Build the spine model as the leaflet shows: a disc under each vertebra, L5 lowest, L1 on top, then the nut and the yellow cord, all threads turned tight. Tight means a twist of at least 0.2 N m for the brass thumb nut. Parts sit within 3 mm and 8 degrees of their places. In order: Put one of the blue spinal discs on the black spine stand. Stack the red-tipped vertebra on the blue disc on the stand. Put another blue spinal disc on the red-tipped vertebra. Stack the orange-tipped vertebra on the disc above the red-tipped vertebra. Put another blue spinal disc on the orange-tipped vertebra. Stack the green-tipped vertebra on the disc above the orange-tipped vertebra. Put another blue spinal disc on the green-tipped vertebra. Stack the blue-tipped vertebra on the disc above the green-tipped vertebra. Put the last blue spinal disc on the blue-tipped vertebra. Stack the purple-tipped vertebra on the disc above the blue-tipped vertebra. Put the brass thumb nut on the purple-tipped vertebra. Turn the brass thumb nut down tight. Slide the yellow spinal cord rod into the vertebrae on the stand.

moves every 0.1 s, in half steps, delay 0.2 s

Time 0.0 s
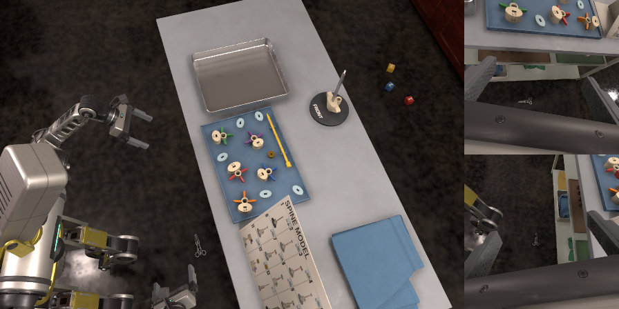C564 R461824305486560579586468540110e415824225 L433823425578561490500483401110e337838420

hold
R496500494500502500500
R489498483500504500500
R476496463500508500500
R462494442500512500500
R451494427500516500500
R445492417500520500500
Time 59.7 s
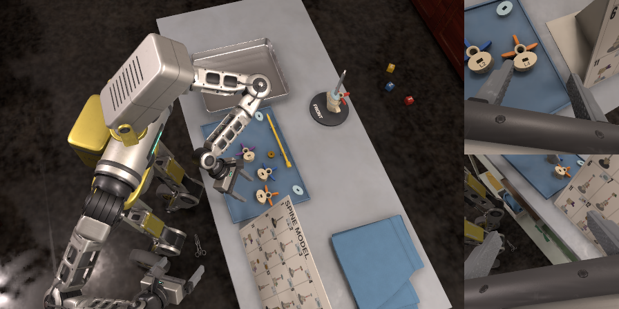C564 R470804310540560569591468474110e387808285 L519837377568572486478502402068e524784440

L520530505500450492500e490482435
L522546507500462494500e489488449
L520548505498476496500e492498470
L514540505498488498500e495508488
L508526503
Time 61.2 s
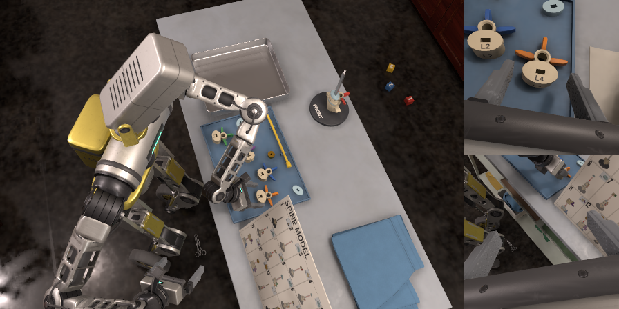C564 R470804310540560569591468474110e387808285 L531859380572567519525500403068e520786425

L508522501
L504512502
hold
hold
L500500500500500502460
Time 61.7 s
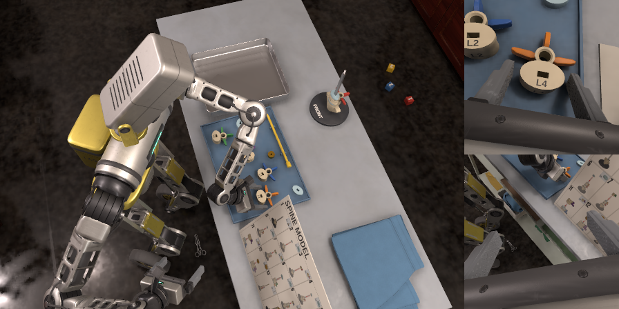C564 R470804310540560569591468474110e387808285 L533864381572567518525500403068e520789426

L500500500500500500460
L500498500500500500460
L500500500500500500490
L500500500500500500490
L500500500500500500490
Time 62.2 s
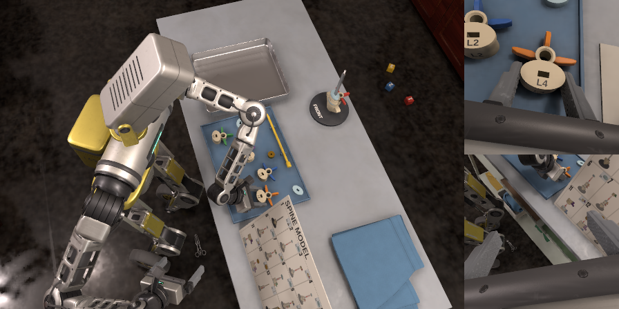C564 R470804310540560569591468474110e387808285 L533864381572567518525500403050e520789426

hold
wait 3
L500488500
L500472500
L500452502
L504434506
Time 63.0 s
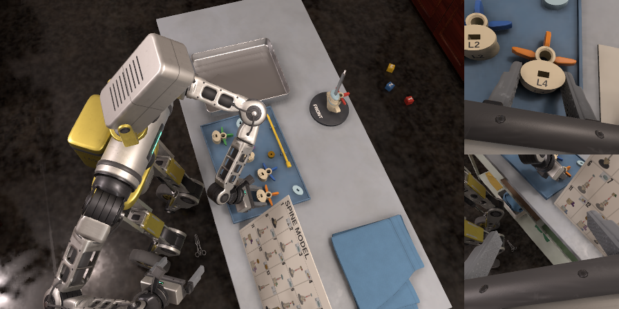C564 R470804310540560569591468474110e387808285 L533860381572567518525500403050e520787426

L517426515
L530430530e517442541
L545440547500498500500
L558446561
L564450566500498500500
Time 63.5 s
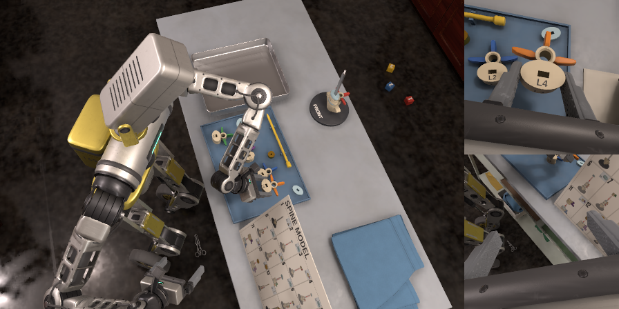C564 R470804310540560569591468474110e387808285 L541842389572567519525500403050e525774437

L566450566502496500500
L564452566
L564452566e487458581
L564452566e483462575
L564450566500498500500e478468571
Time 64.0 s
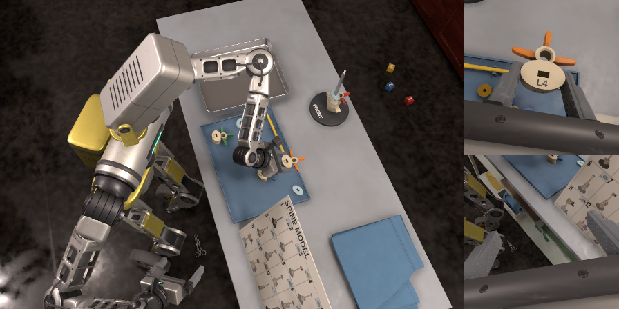C564 R470804310540560569591468474110e387808285 L558828407571567520527500404050e524762459

L564450566e474472570
L562452566500498500500e474482562
L564450566e473484556
L564450566500498498500e473484550
L564452568500496498500e475488544
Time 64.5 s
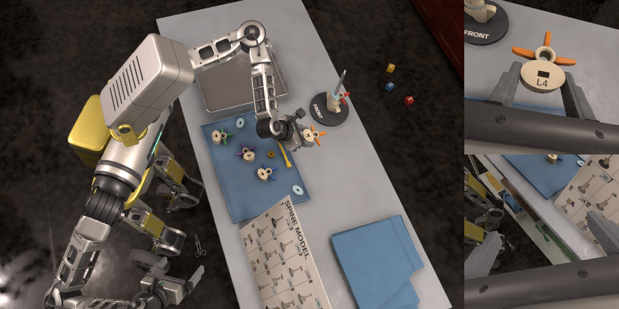C564 R470804310540560569591468474110e387808285 L574816423571568521528500404050e517755477

L562452568e476490538
L564450566500498500500
L562452564
L558454561500498500500
L552460555
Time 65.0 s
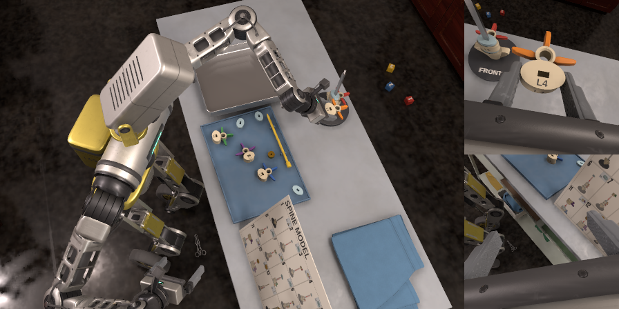C564 R470804310540560569591468474110e387808285 L592803442570568522530500405050e511753487

L539470540
L524482525
L511490511
hold
hold
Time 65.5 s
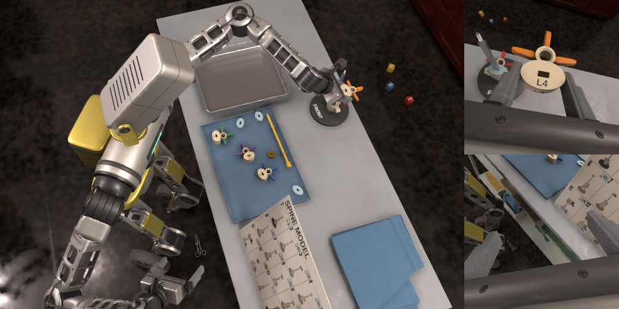C564 R470804310540560569591468474110e387808285 L601796451570567523531500405050e510752488

hold
L501502510
L504502526
L509502548e487502519
L512500565e482502525
L513500573
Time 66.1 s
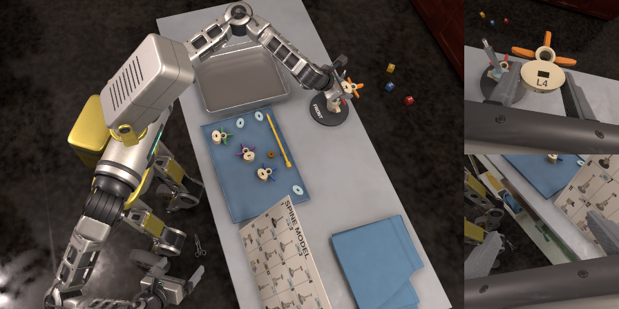C564 R470804310540560569591468474110e387808285 L602796459570567523531500405050e508753491

L513500573
L512500569
L510502562
L506508540
L503512520
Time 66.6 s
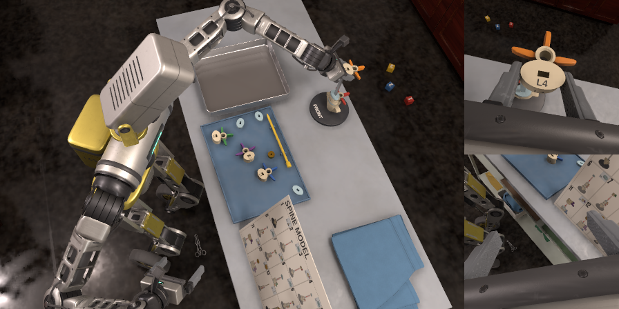C564 R470804310540560569591468474110e387808285 L605797476570568523531500405050e503756498

L500512506
L500512502
L500512500
L500514500
L500516498
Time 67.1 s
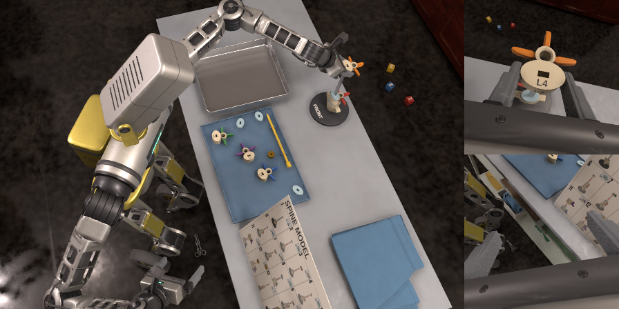C564 R470804310540560569591468474110e387808285 L605800478570567523531500405050e503757499

L500518498
L500518500
L500520500
L500522500
L500528500
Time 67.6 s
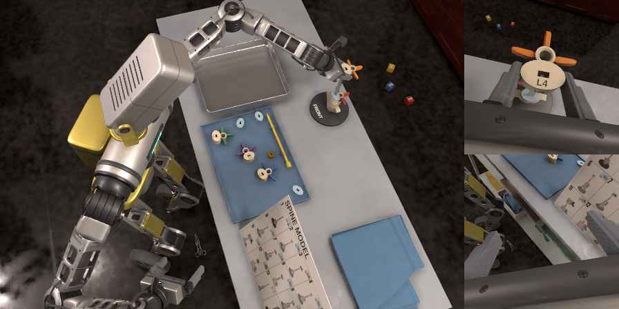C564 R470804310540560569591468474110e387808285 L605806478570567523531500405050e503759498

L500542500
L500558500e508510494
L500568500e509510491
L500570500
L498572500
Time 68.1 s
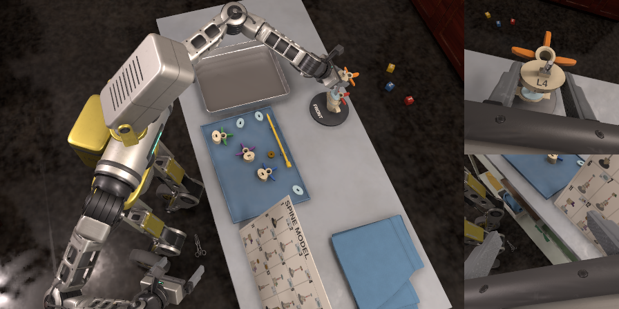C564 R470804310540560569591468474110e387808285 L605820478570567523531500405050e505761497

L498570500
L500560500
L500546500
L498532500
L498520500
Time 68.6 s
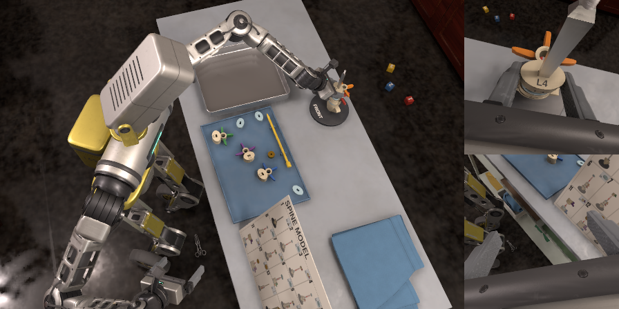C564 R470804310540560569591468474110e387808285 L605836478570567523531500405050e508768494

L500510500
hold
hold
L500502500500500502516
hold
hold
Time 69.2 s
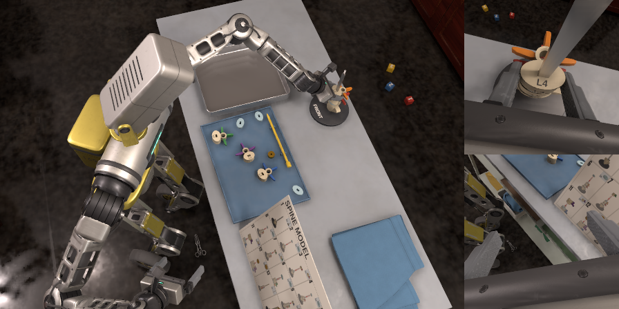C564 R470804310540560569591468474110e387808285 L605838478570567523531500405050e508769494

hold
L498498498
L490494497
L478486493
L459474487
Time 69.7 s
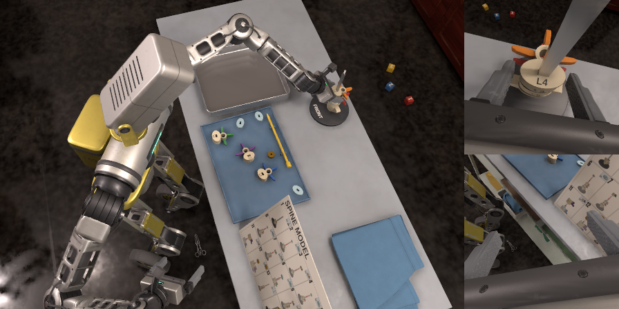C564 R470804310540560569591468474110e387808285 L604838478570568523531500405066e508769494

L446468475500506500491
L447472461500520500500e466484532
L457482447502534502500e470492528
L470494436502546502500e473506524
L482504431502552502500e485508513
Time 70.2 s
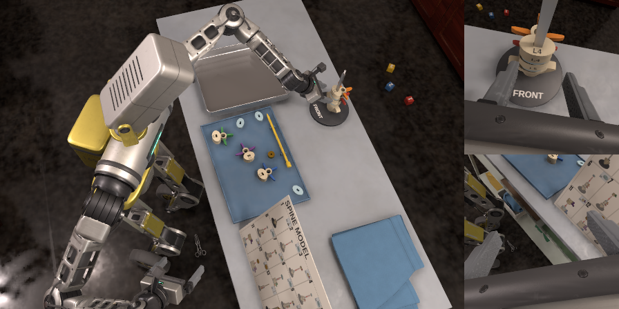C564 R470804310540560569591468474110e387808285 L592831469572568513517501402057e500766503

L486506429502556504500
L486506429502556504500
L486506431502556502500
L486506431502556502500e506502496
L484506435502556502500e508504494
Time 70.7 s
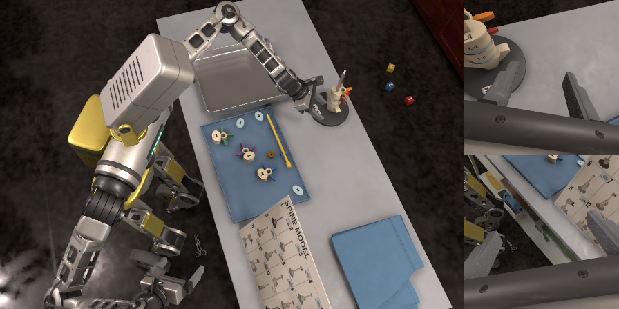C564 R470804310540560569591468474110e387808284 L587832450568570478467503406057e498766504

L482508435502556502500e515504487
L482506437502554502500e517508485
L480506437502552502500e519518485
Re500502500 L480506437502554502500e523526479
L478506435502556502500
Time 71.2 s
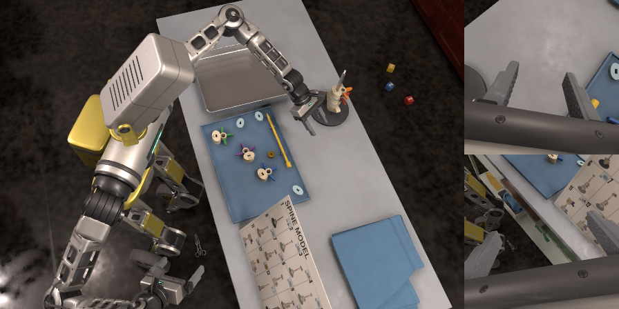C564 R470805310540560569591468474110e387808285 L583834433548572450425504433057e502769500

L478508433502556502500
L478506435502556502500
L476506437502558502500
L476506439502558502500
L478508439502556502500
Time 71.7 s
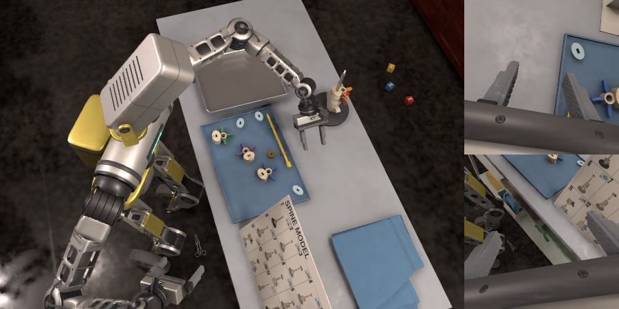C564 R470804310540560569591468474110e387808285 L577836415515574434402503480057e511775490

L478508441504556502500
L476512441504556502500
L476518441502554502500
L479534447502544502500
L481550457502532502500
